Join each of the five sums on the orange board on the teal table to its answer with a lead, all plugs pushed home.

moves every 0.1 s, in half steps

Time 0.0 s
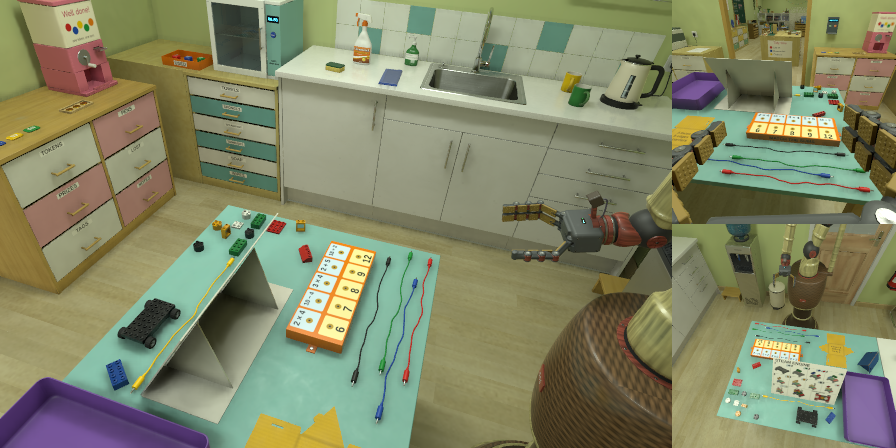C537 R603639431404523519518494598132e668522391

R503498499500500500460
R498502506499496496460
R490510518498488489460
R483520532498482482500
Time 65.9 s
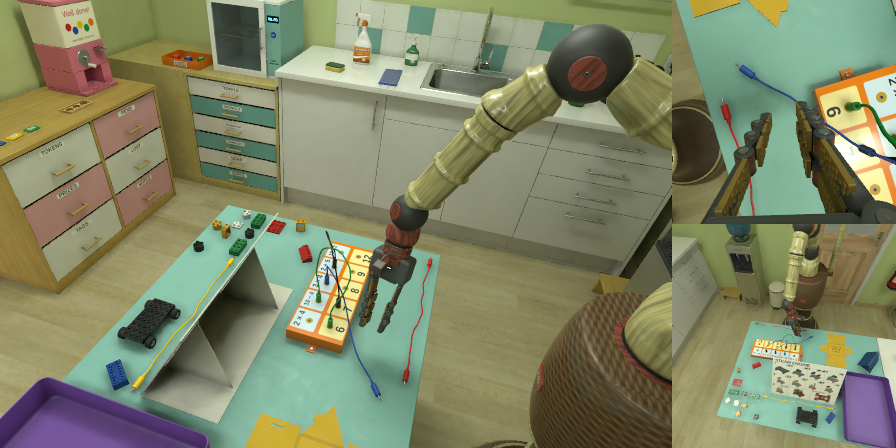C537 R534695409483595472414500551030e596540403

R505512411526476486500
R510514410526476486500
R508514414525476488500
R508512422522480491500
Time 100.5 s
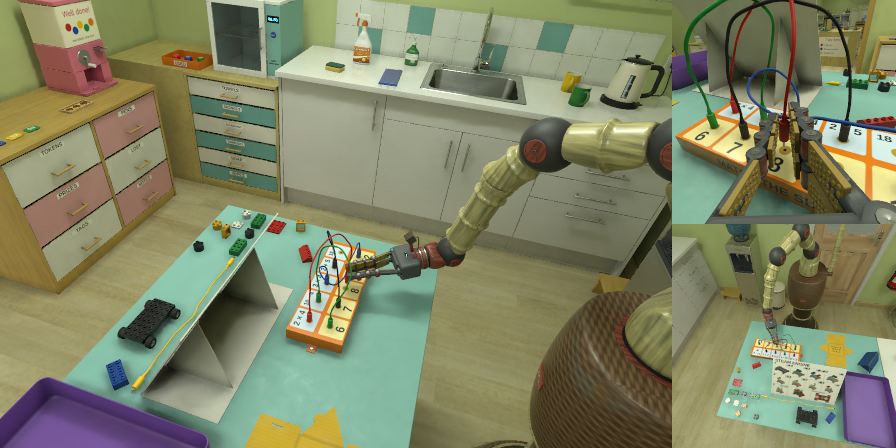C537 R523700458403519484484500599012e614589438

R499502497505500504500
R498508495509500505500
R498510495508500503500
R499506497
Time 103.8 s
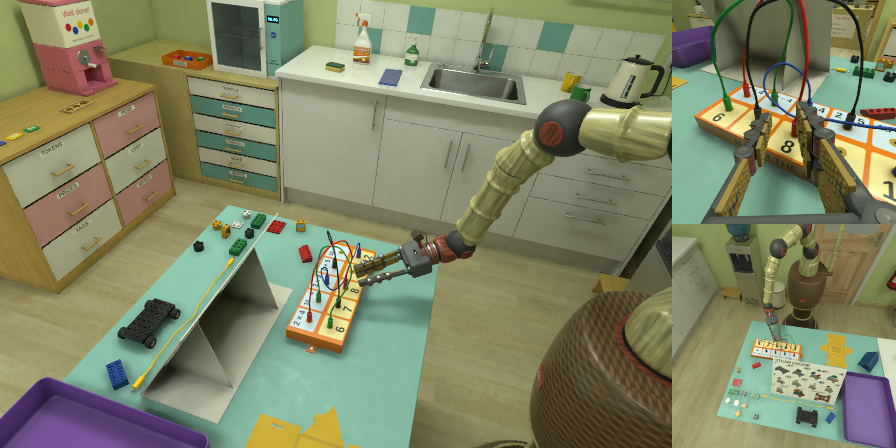C537 R531697452408534482479496598030e618575434

R514438403503478478500
R505444400502476482500
R501444399501474484500
R499446398503474484500
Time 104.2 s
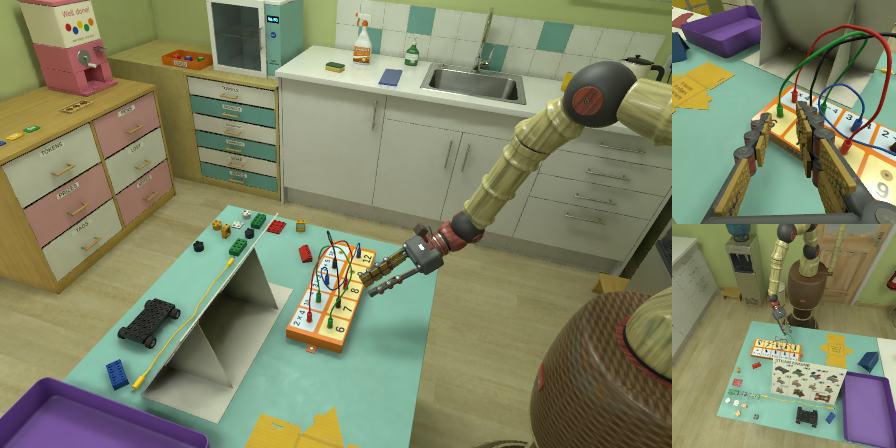C537 R533685431418548469463498593030e618555422

R498446396503474486500
R498446396503476486500
R497446398503476486500
R498446396505476487500
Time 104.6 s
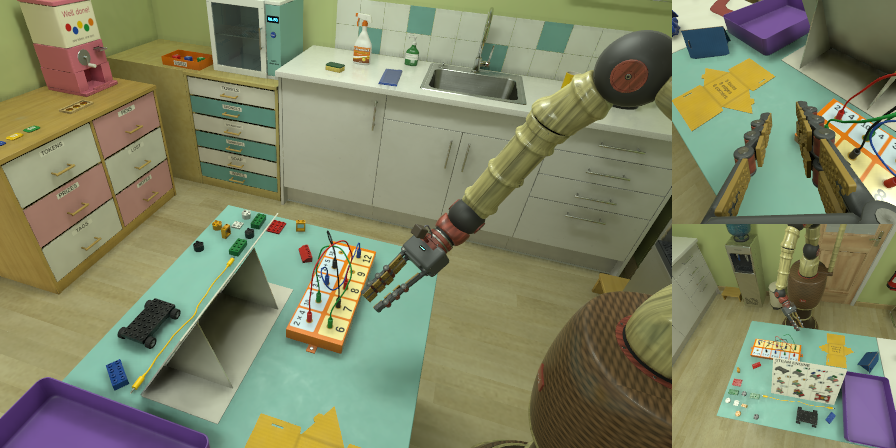C537 R533674409430557457448500585030e618541408

R495446397504476489500
R495446397504474489500
R497448398506474487500
R497448399506476487500
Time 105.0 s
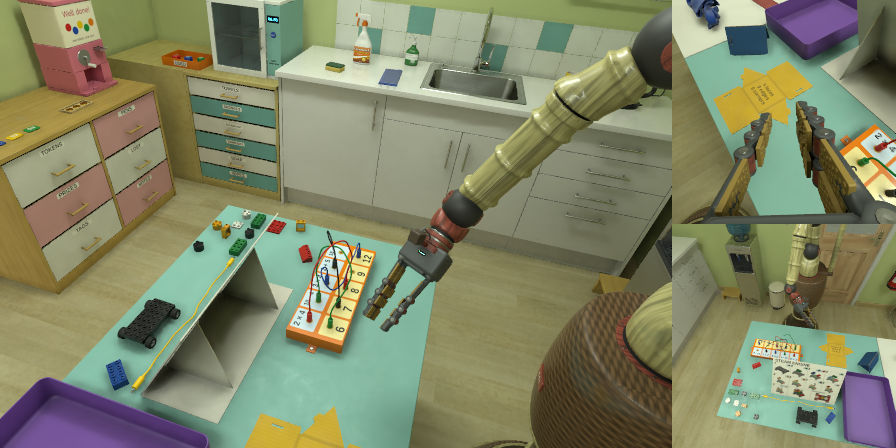C537 R532663387444566449434502575030e620529394

R497446398506476489500
R498448400506476489500
R498448400506476489500
R498448402508478490500
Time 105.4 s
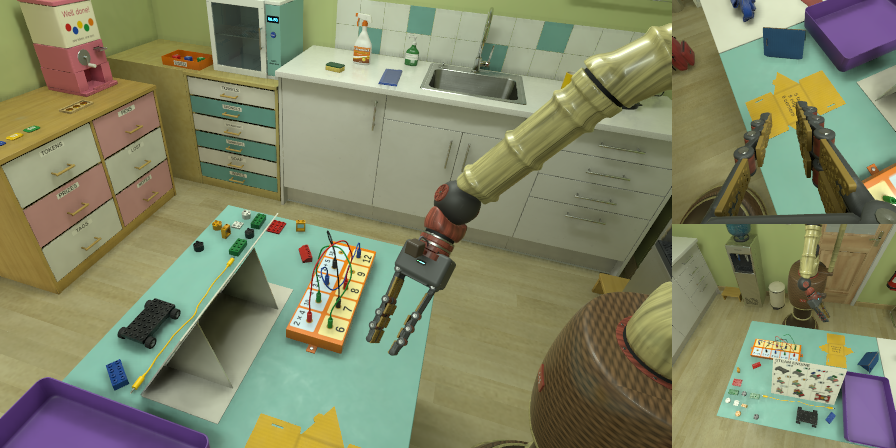C537 R531653365459573445422504563030e622521382

R496448401508478490500
R497448399508476490500
R498448400509476492500
R498448402509476492500
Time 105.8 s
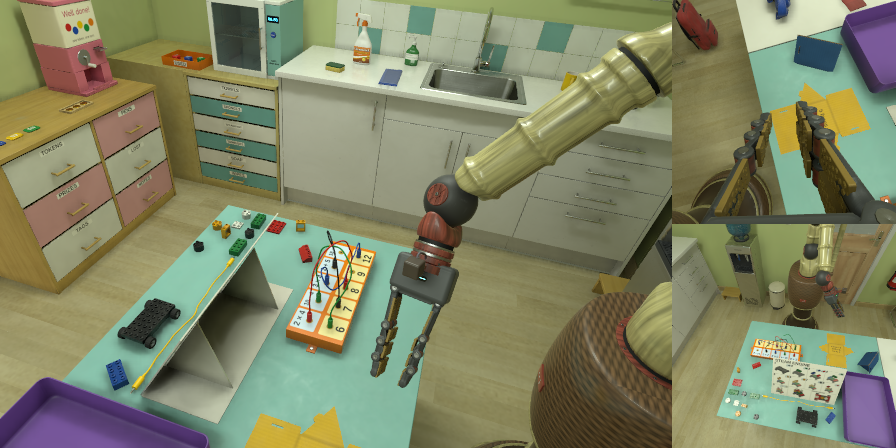C537 R530642343474580445413506549030e624515372

R498448402509476492500
R498450402509478492500
R497450404508478494500
R499458422508480496500
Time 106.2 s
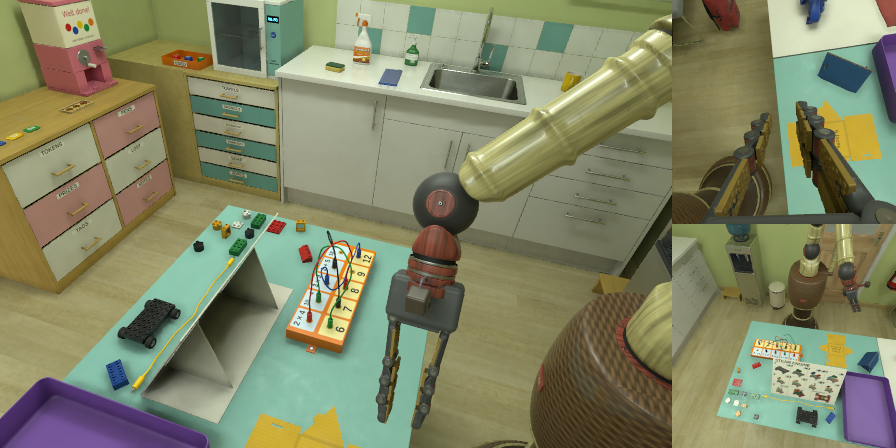C537 R529632321488585449406507534030e624513364

R501468443505486498500
R502482471
R503490492498498499500
hold
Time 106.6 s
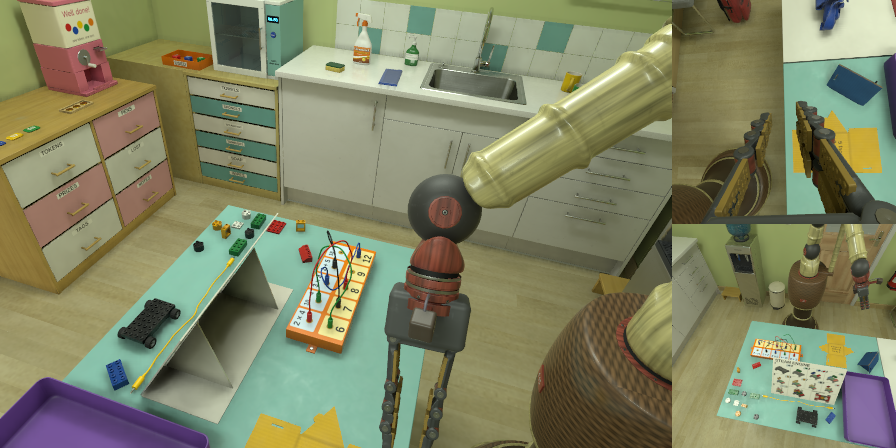C537 R529628312493587451404508528030e623512361

R503496503
hold
hold
R504496501
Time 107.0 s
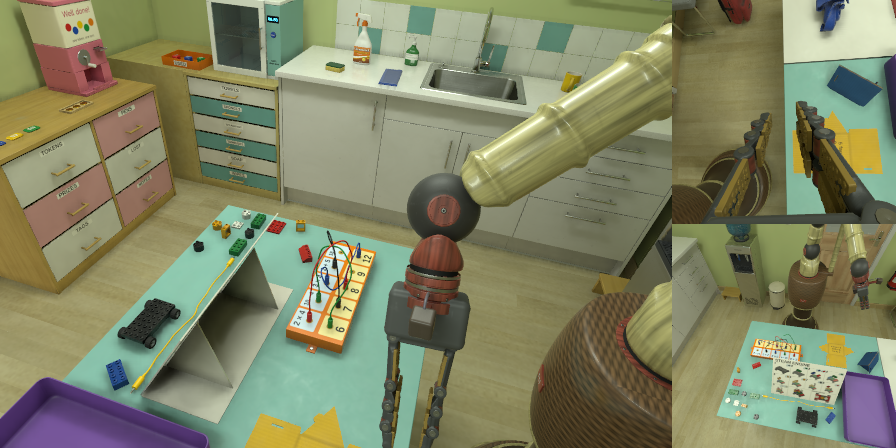C537 R529628313493587450404508528030e623512361

R505496504
hold
hold
hold
hold
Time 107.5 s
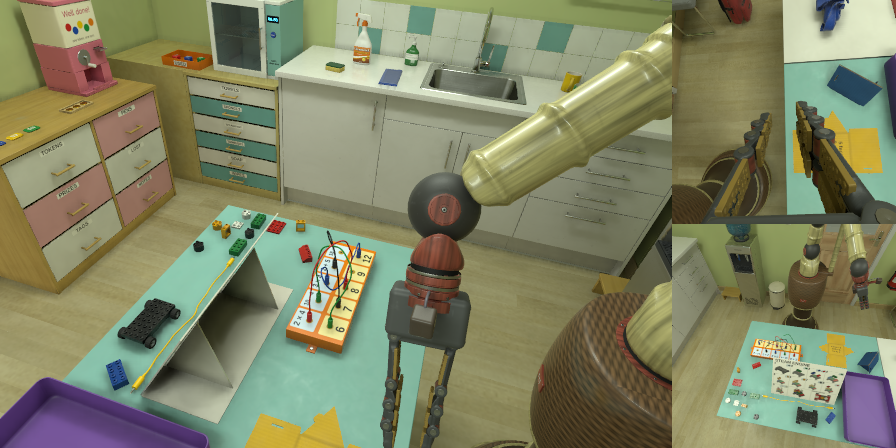C537 R529628313493586450404508528030e623512361

B501497500
B503492500
B504486500
B506480500
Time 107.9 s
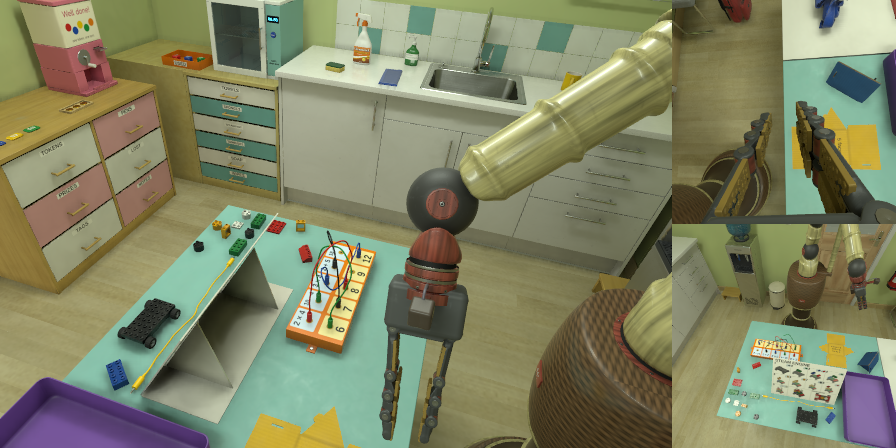C537 R529628316493587451404508528030e623512364

B508475501
B510469501
B511464500
B513459500
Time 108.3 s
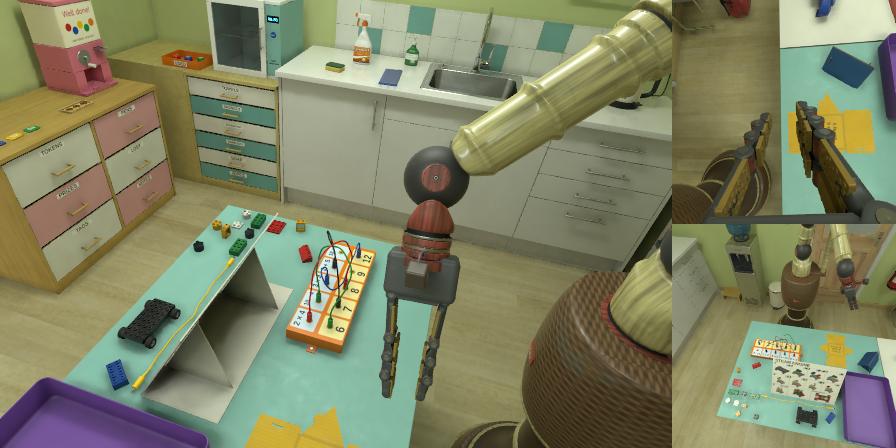C537 R530628330493587450404508528030e624512378

B514455501
B515451501
B517447501
B518443501
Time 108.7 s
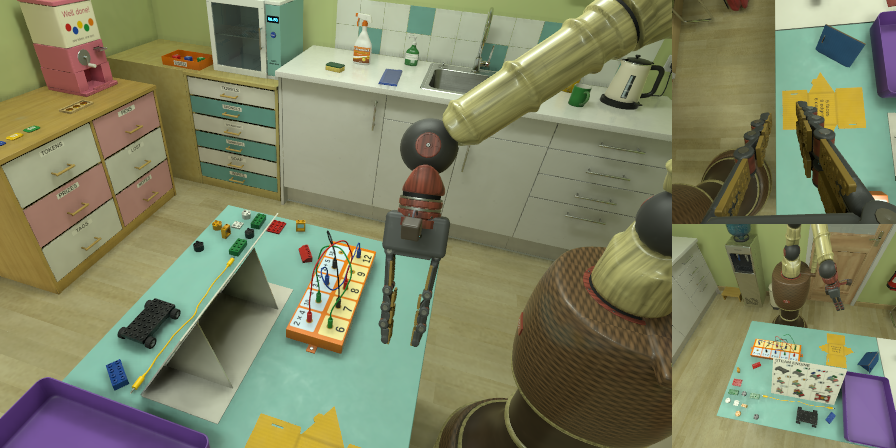C537 R532628355493587450404508528030e625512400

B519439501
B520437500
B520435501
B521433501
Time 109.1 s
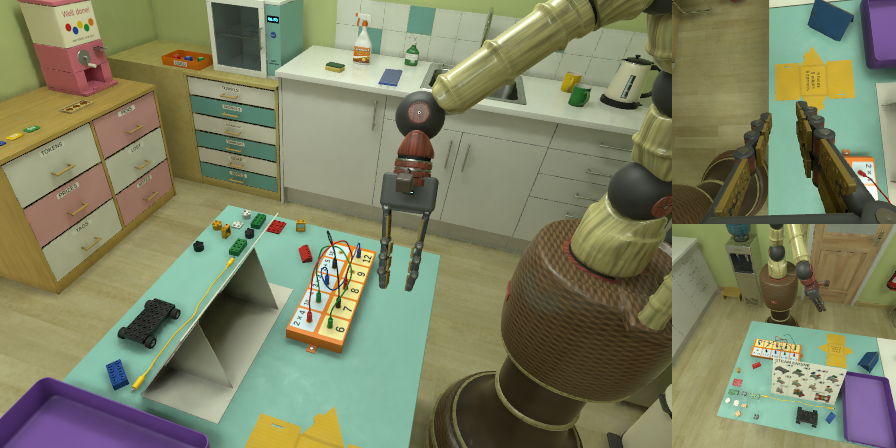C537 R534628384493586450404508528030e627512429

B521431501
B522431501
B522431501
B522431501
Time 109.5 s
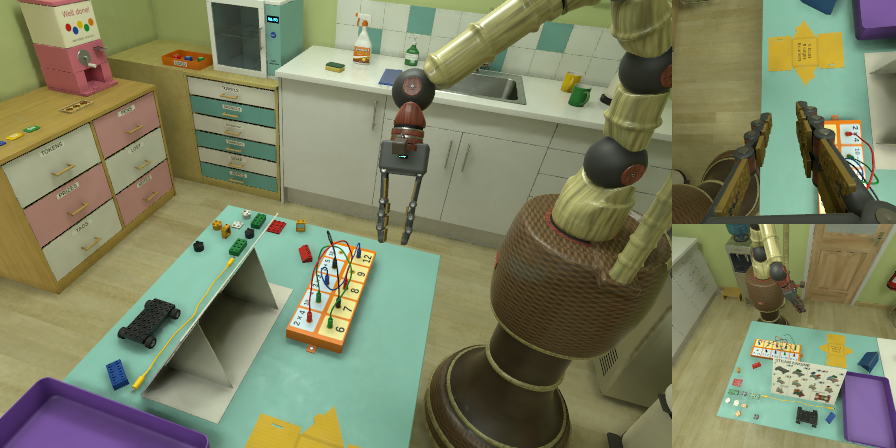C537 R536628415493586450404508527030e629512460

B521431501
B521432501
B521434501
B520436501
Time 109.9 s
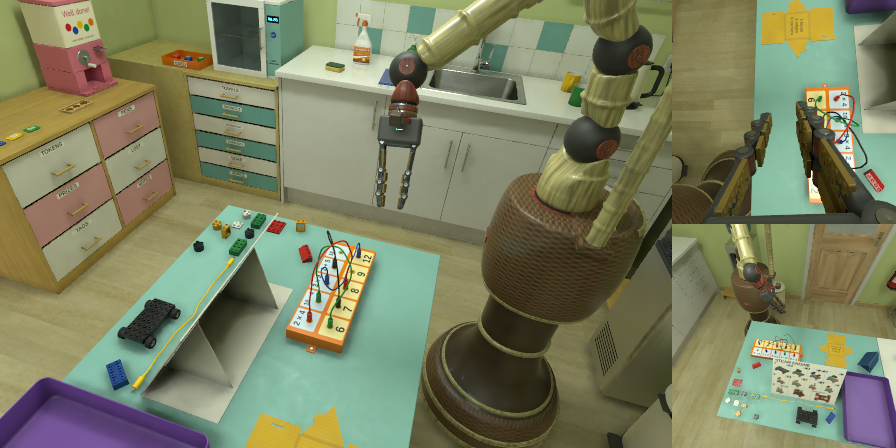C537 R538628446493586450404508527030e631512491

B519438501
B518441501
B517445500
B516449500
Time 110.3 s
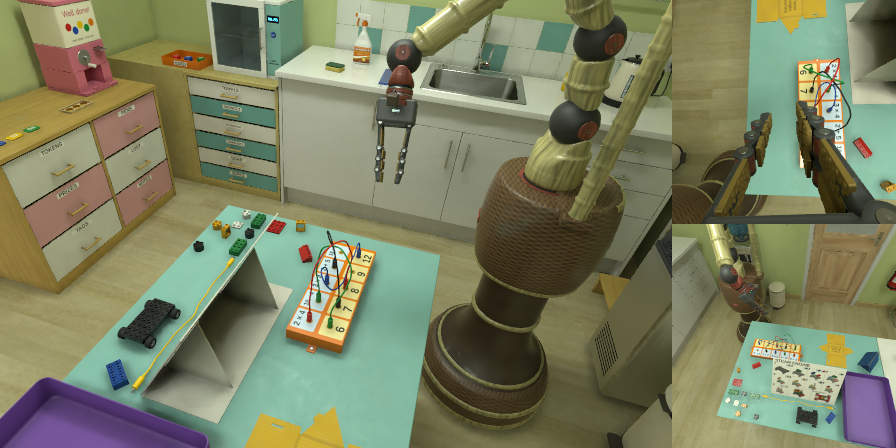C537 R539628472493586450404508527030e632512518

B515453501
B514457501
B512461501
B510467500
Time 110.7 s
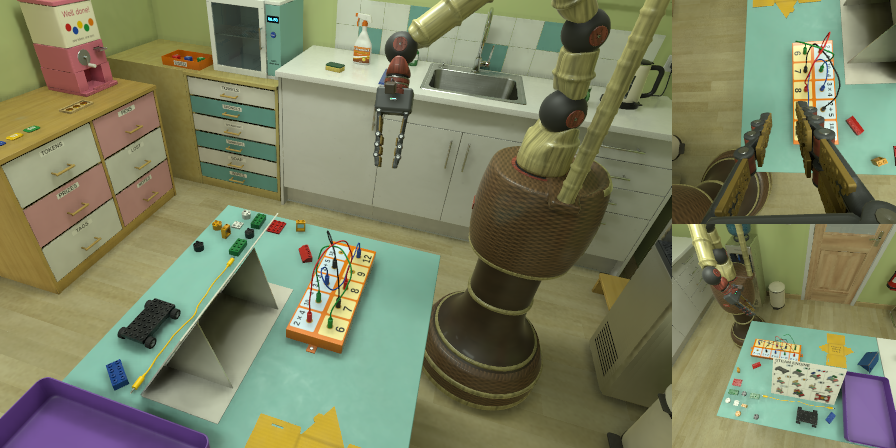C537 R540628491494586450404508527030e633512538

B508472500
B507478500
B505483501
B503489501
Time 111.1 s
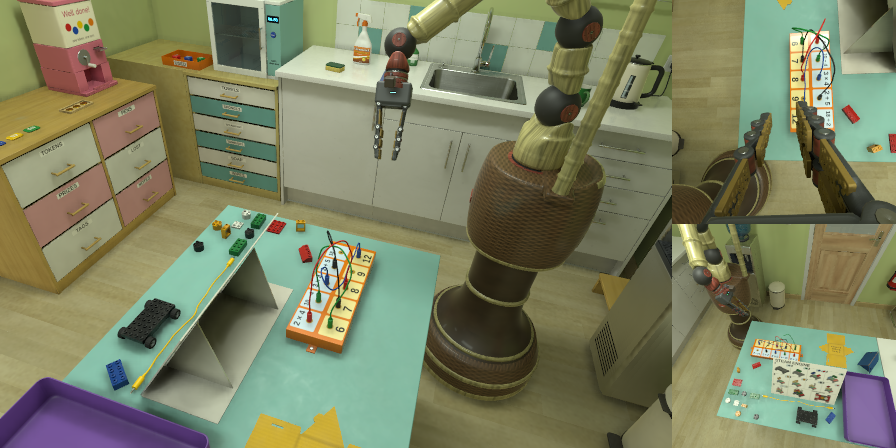C537 R541628500494586450404508526030e634512549

B502495500
B502499500
B504500500
B508500500
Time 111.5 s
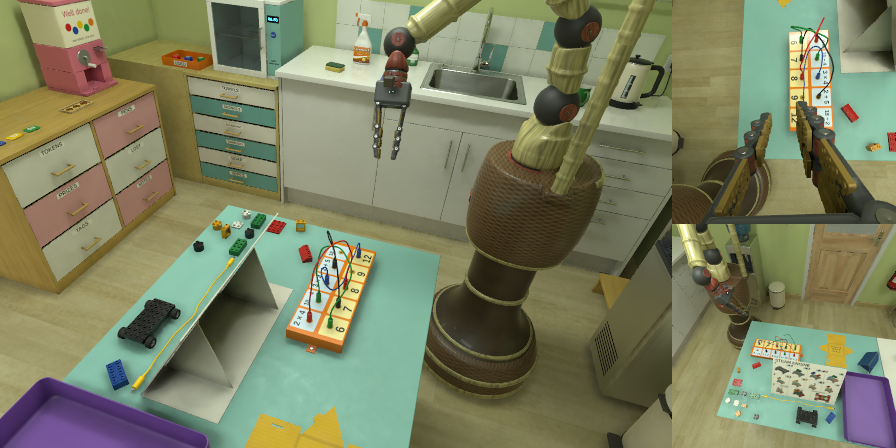C537 R540628501494587450404508527030e633512551

B513500500
B517500500
B520500500
B523500501
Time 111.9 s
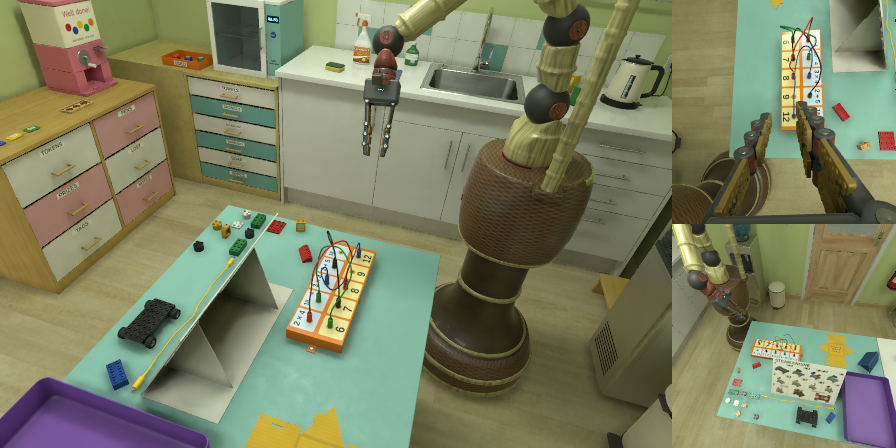C537 R532628504494586450404508527030e626513553

B527500501
B530499500
B533499500
B536500501
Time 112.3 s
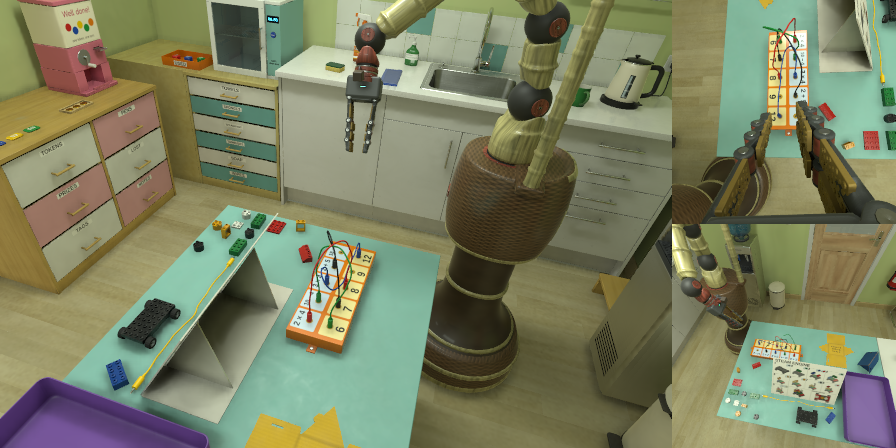C537 R520628509494586450404508526030e615512558

B538500501
B540499500
B541499500
B542500501
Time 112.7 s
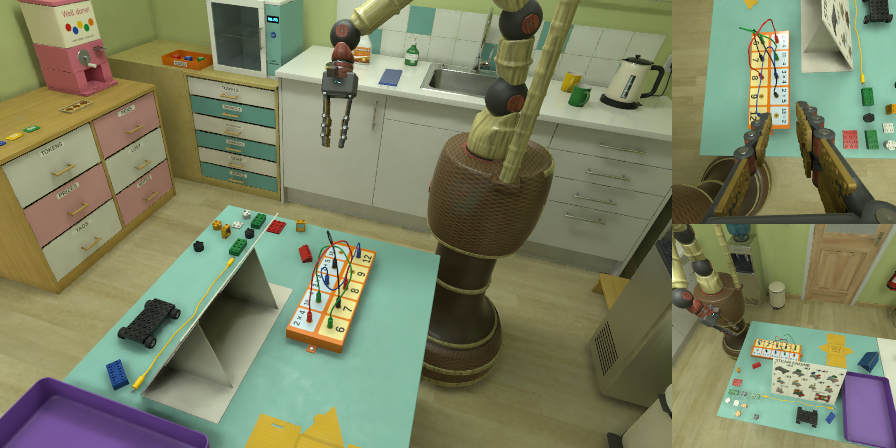C537 R503628515494586450404508526030e598512564

B544500501
B544499500
B544499500
B544500501
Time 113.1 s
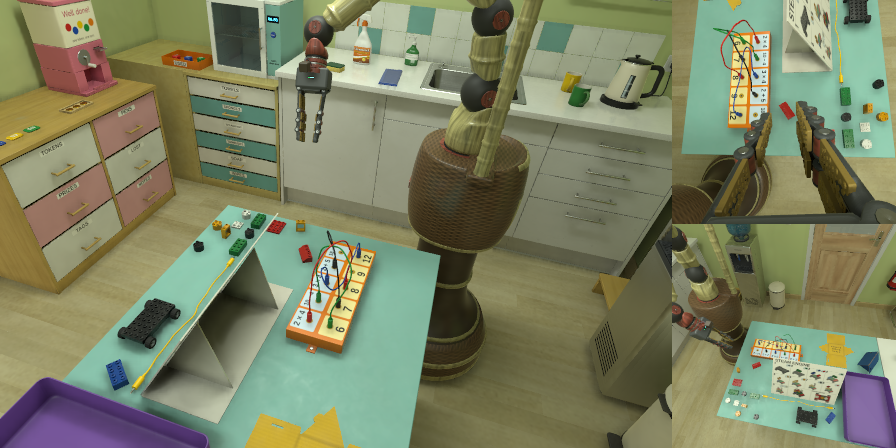C537 R485628521494586450404508526030e580512570

B544500501
B542499500
B541499500
B539500501
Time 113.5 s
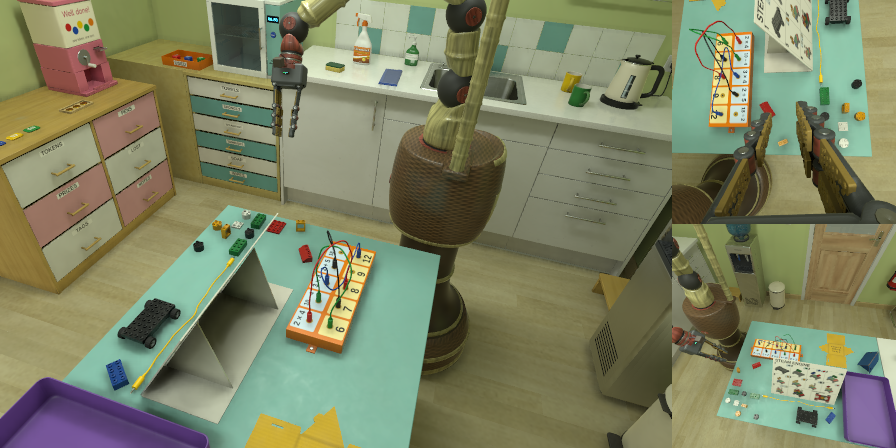C537 R470628527494587450404508526030e563512577

R504496501 B537500501
B535500500
B533499500
B530499501
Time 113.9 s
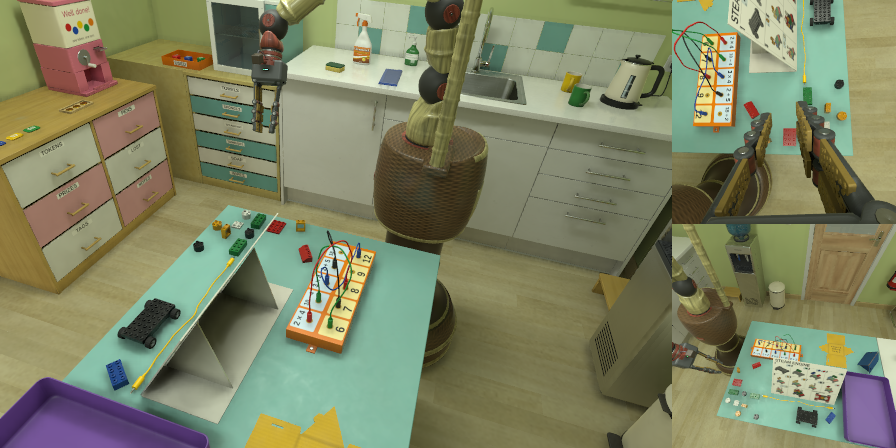C537 R456628532494587450404508526030e549512582

B526500501
B522500500
B519500500
B516500500
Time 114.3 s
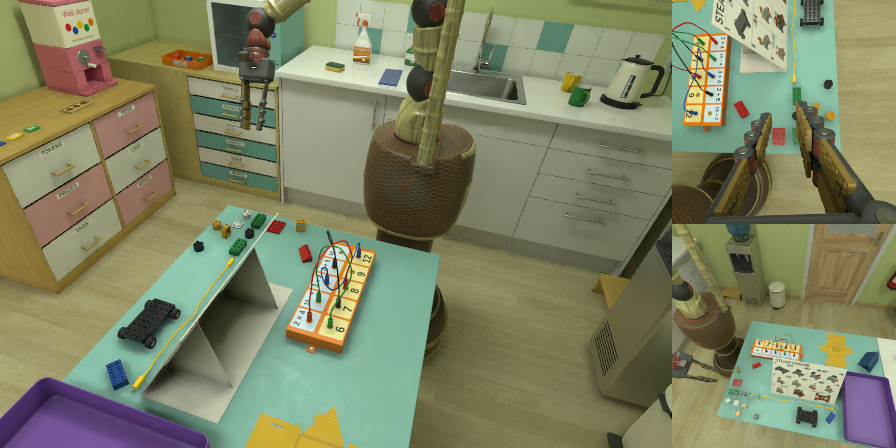C537 R445628535494586450404508526030e539512586

B512500500
B508500500
hold
hold
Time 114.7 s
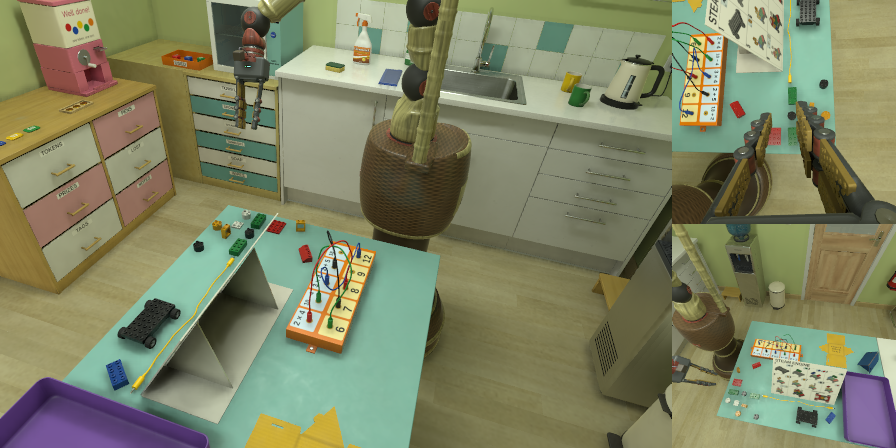C537 R443628536494586450404508526030e535512587

hold
hold
hold
R498516489506500500500
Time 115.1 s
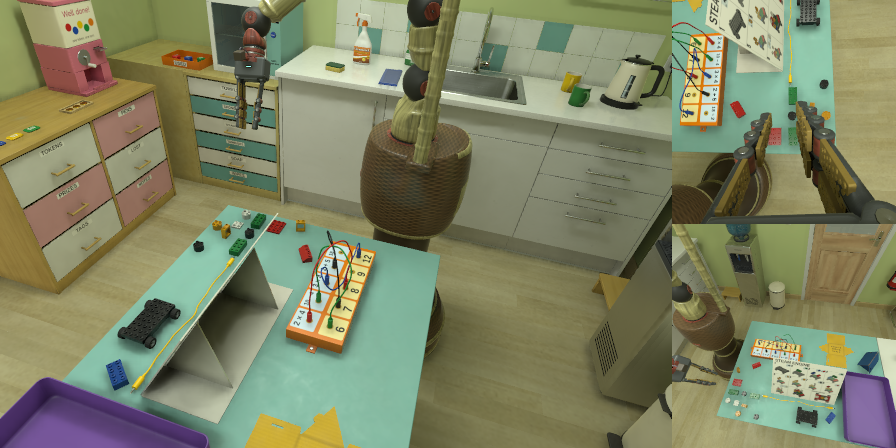C537 R443628536494587451404508526030e535512587

R495538471513500498500
R492560451518500498500
R489574441522500497500
R489580439524498498500
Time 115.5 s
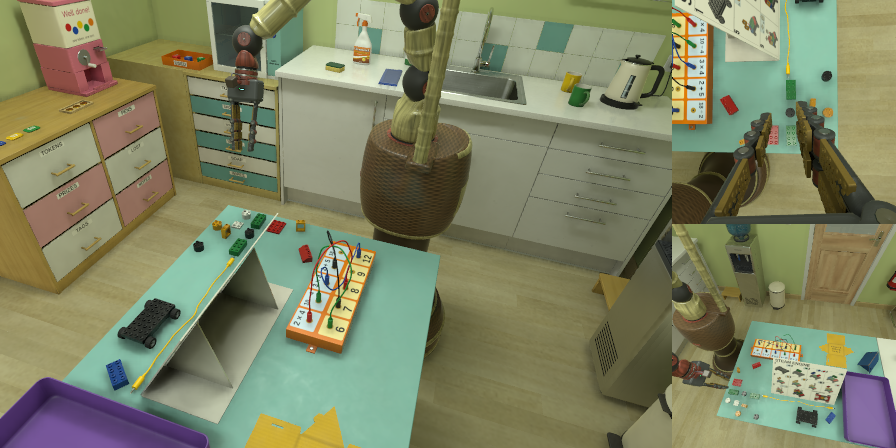C537 R440643525497593464404507526030e527518578

R489578439524498498500
R489578441523500500500
R489578441523500500500
R489580441524500498500
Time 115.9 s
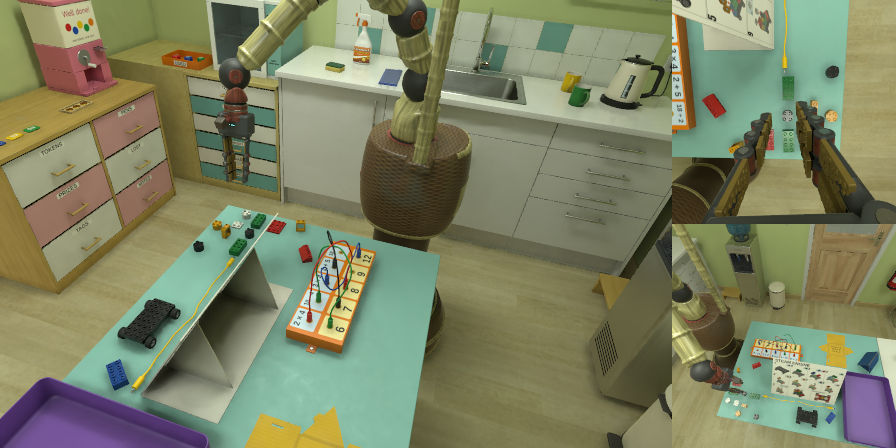C537 R437661511499598483404504527030e515529564

R489580439524500498500
R489580439522500499500
R489578441522500499500
R488578443522500499500
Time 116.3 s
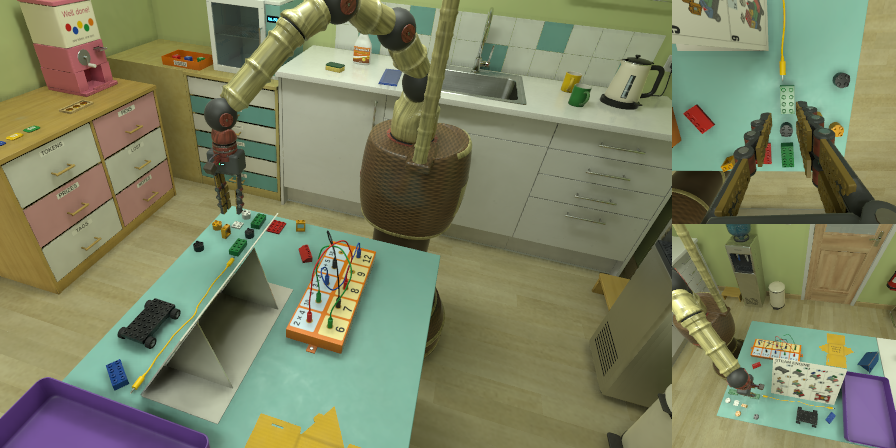C537 R433680498502600501404502527030e505546547

R488580443520500498500
R490580448520500498500
R492574457518502498500
R496560473511502498500
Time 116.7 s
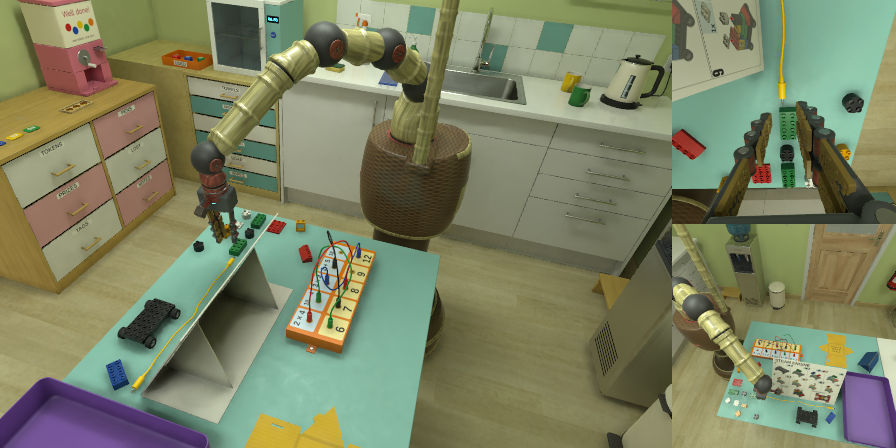C537 R431698487505599516404500528030e499569532

R501542490507500498500
R502518501
hold
hold
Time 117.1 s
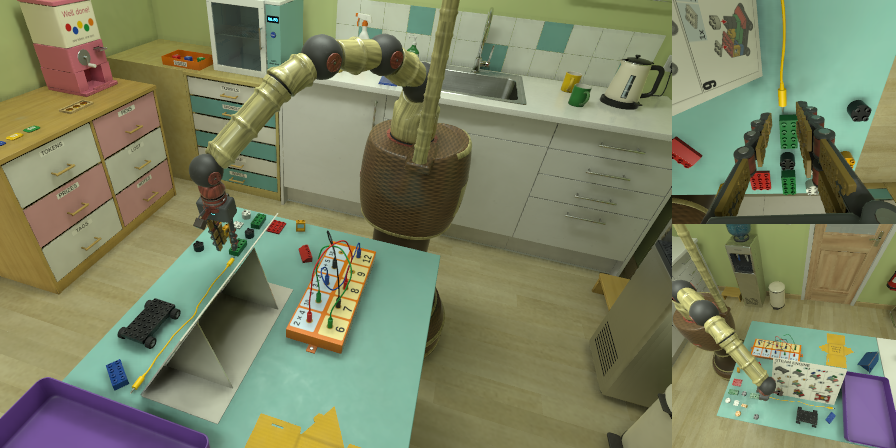C537 R431702486505598518404500528030e497576529

hold
R497526484499502502494
R495554473499504502500
R499566478
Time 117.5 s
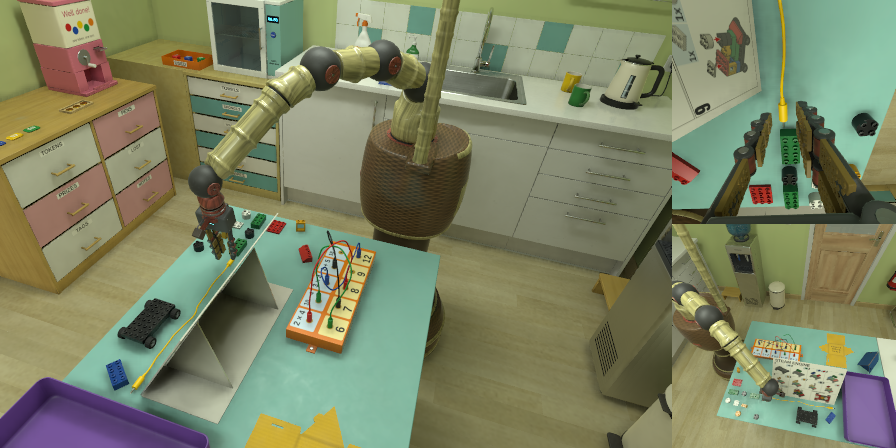C537 R430710483505598518404500530030e496583527

R499554489
R503534499
R503516503
R502504501
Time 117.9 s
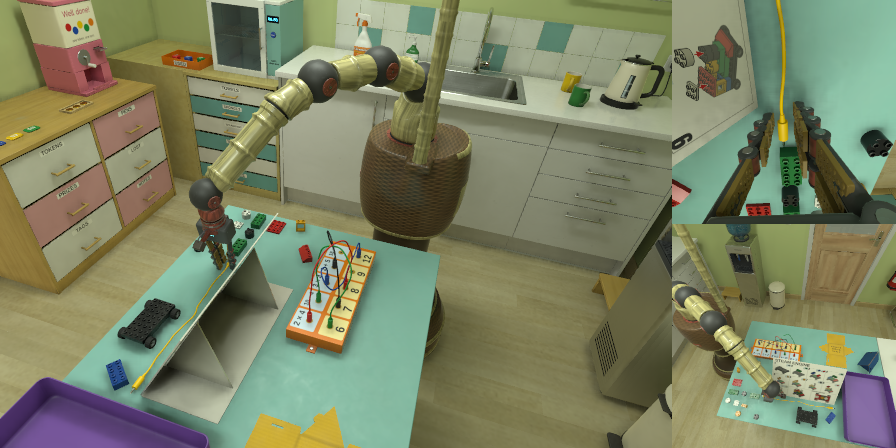C537 R429717482505598518404500530024e495591526

R504502501
hold
R504502501501500498476
hold
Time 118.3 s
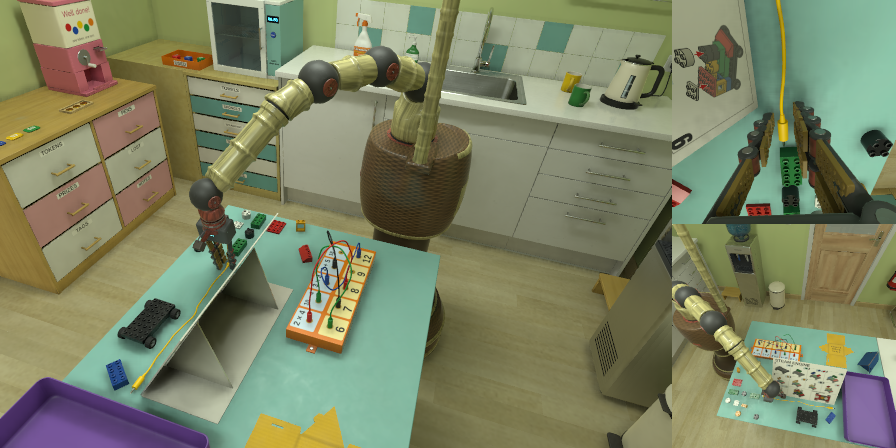C537 R429717482505598518404500530024e495591526

hold
hold
hold
hold
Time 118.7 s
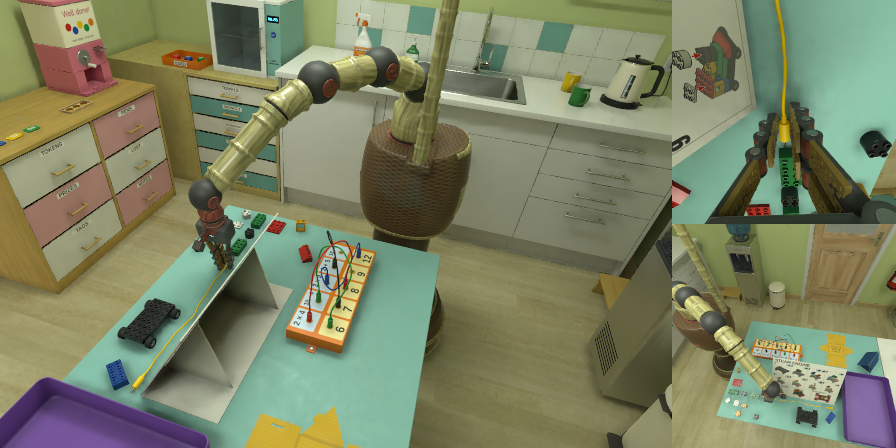C537 R429717482505598518405500530013e495592526

hold
hold
hold
hold
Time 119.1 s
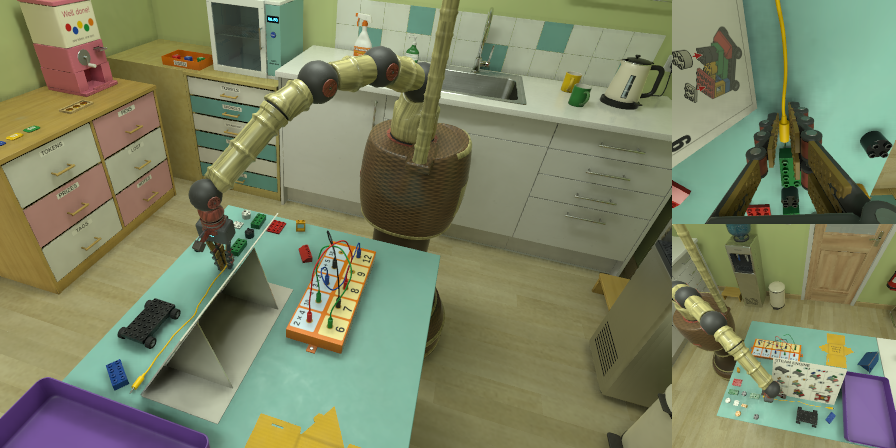C537 R429717482505598518405500530012e495592526

R506482502
R506462502498500499500
R501436498
R501422496499500502500
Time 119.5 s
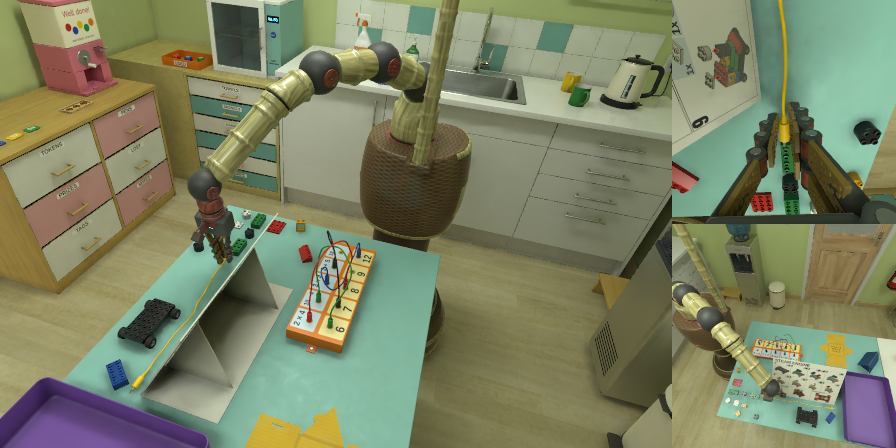C537 R429708481505599516405500530012e496585527

R500412494499500504500
R501404492499500504500
R501396490497500503500
R501390490496500505500
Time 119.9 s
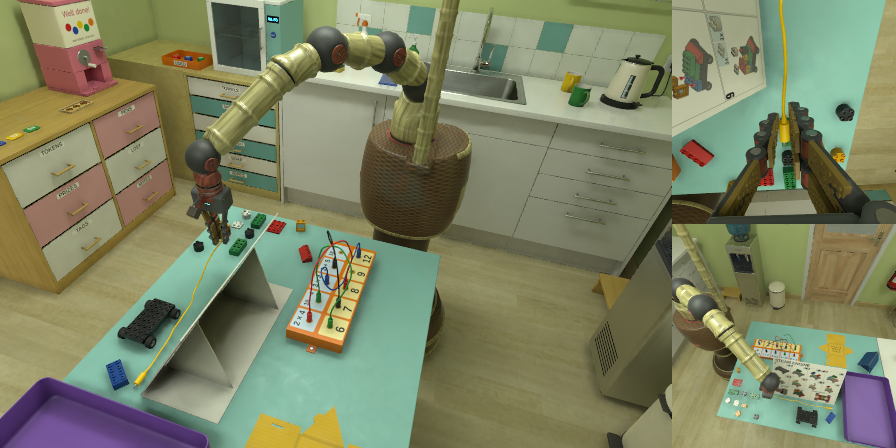C537 R429691479502599515405498530012e500571529

R499386491496500507500
R500384494493500508500
R503384497490500509500
R504384499487498513500
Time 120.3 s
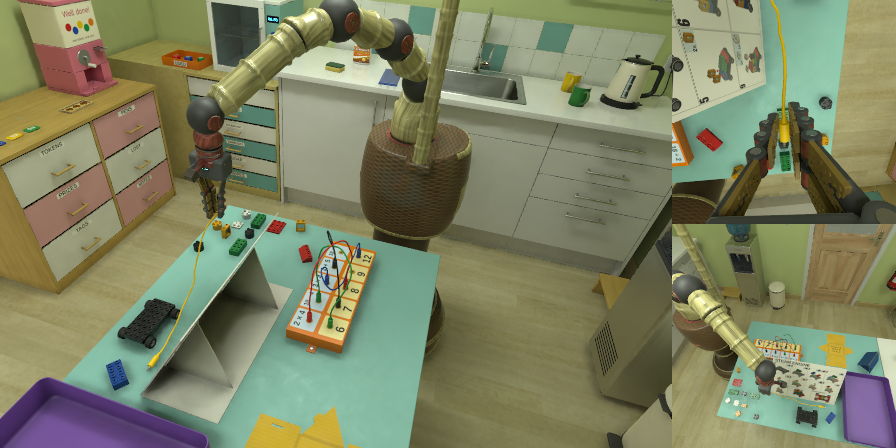C537 R429666477495599509405493530012e507554534

R504386501484498516500
R505386504482498515500
R505388504482498515500
R506390502481496517500
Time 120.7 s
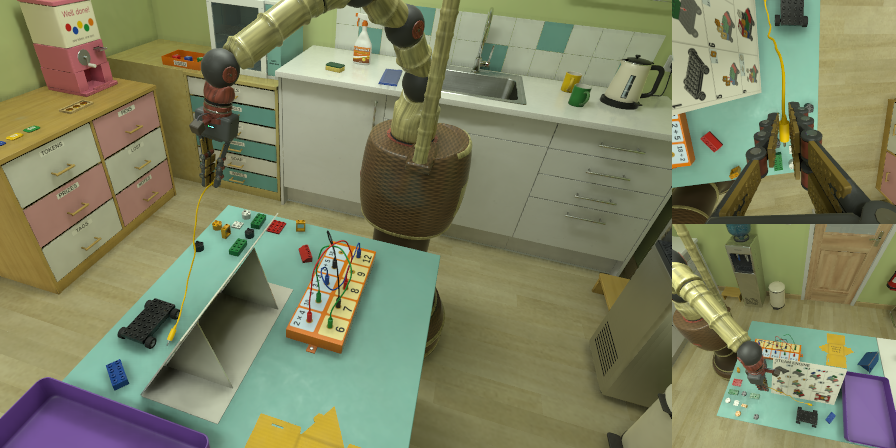C537 R429639478482598494406484529012e517535544

R504396499484496516500
R504402501487496514500
R504410501487496514500
R504416501487496513500
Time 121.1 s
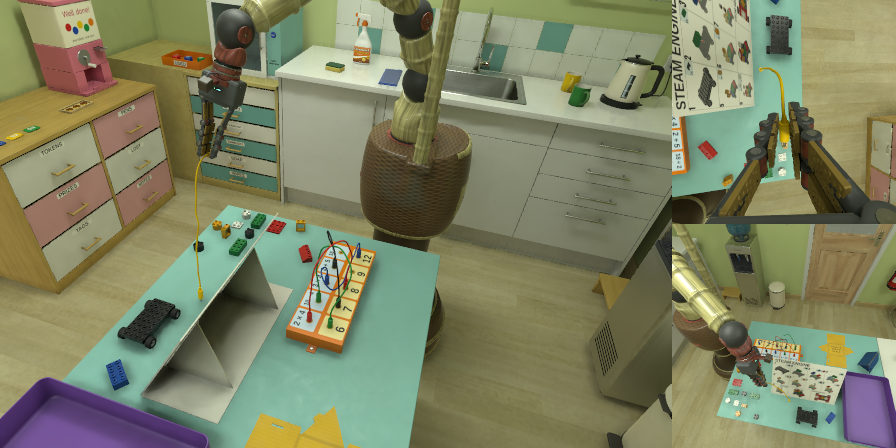C537 R430619478471594482407477529012e528523553

R507420504488498511500
R509424510490498511500
R514426520490496509500
R520428528493496508500
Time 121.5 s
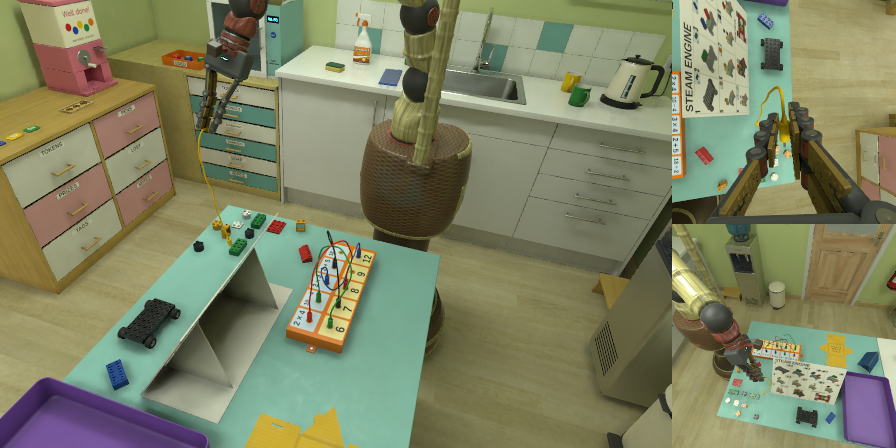C537 R431603480465590474408472528012e536515560

R527432543494498504500
R532440553497500503500
R537450564499500502500
R544458570502500501500
